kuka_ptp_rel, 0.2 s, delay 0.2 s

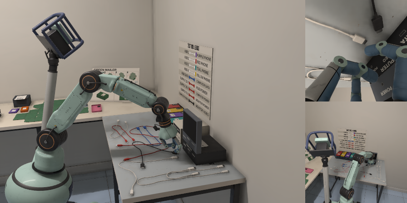R joints 23 20 83 12 52 -25, 561 -200 49, 24 -1 -97, 97 -5 24, 36, tips 0 29 102, 22 13 133, -21 12 132. Torso joints 74. Base. Camera 171 -1407 710, 22 93 -30, 97 -24 -2

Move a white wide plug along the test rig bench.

PTP_REL {A1 -0.50, A2 0.94, A3 1.42, A4 0.20, A5 -2.41, A6 -0.07}
GRIP(35.6)
